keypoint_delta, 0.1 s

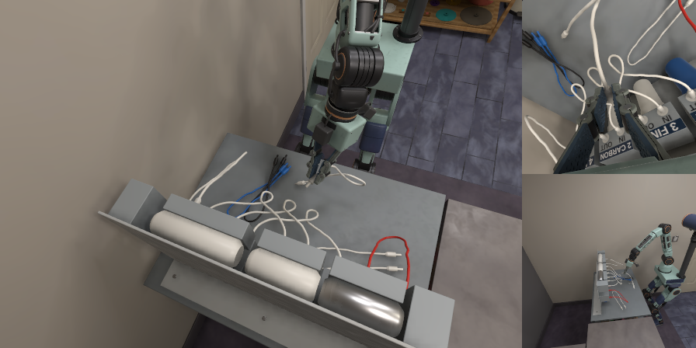R 42 674 357, -25 94 -23, 68 0 -74, 13. Base. Camera 948, -12 87 47, 99 14 0

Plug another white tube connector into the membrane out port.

R461466494517499475505499499 B500500500
